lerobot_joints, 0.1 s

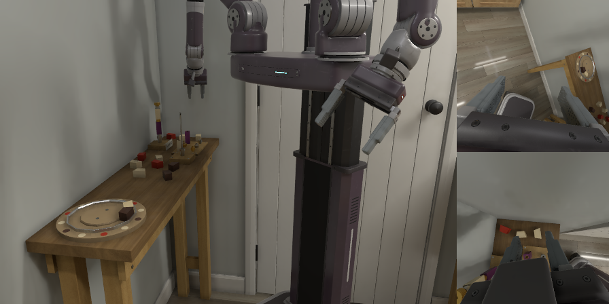R joints 89 45 15 114 36 -27 -5, 5 -617 213, -26 -45 -85, -86 51 -1, 44. L joints 69 11 44 118 81 37 51, 269 373 284, 55 -21 -81, 20 -91 37, 94. Torso joints 937. Base. Camera 845 806 463, -55 -78 -30, -81 58 -1
{"right_j1.pos": 89.4, "right_j2.pos": 45.2, "right_j3.pos": 15.2, "right_j4.pos": 114.4, "right_j5.pos": 35.8, "right_j6.pos": -27.0, "right_j7.pos": -5.1, "right_grip.pos": 47, "left_j1.pos": 69.3, "left_j2.pos": 11.0, "left_j3.pos": 44.0, "left_j4.pos": 118.2, "left_j5.pos": 80.6, "left_j6.pos": 36.5, "left_j7.pos": 50.6, "left_grip.pos": 100, "t1.pos": 937.1, "forward.pos": 0.0, "left.pos": 0.0, "turn_left.pos": 0.0}

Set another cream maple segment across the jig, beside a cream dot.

{"right_j1.pos": 90.8, "right_j2.pos": 54.4, "right_j3.pos": 16.8, "right_j4.pos": 105.9, "right_j5.pos": 33.2, "right_j6.pos": -28.9, "right_j7.pos": -2.1, "right_grip.pos": 47, "left_j1.pos": 69.3, "left_j2.pos": 10.9, "left_j3.pos": 44.0, "left_j4.pos": 118.2, "left_j5.pos": 80.7, "left_j6.pos": 36.5, "left_j7.pos": 50.5, "left_grip.pos": 100, "t1.pos": 937.1, "forward.pos": 0.0, "left.pos": 0.0, "turn_left.pos": 0.0}
